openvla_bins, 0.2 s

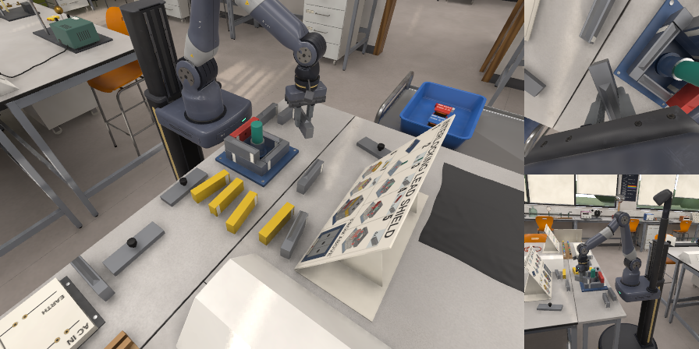R 128 -167 886, 2 70 72, -97 20 -16, 25. Base. Camera 644, -3 -70 -72

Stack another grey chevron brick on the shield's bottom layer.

98 118 123 126 91 89 0 128 128 128
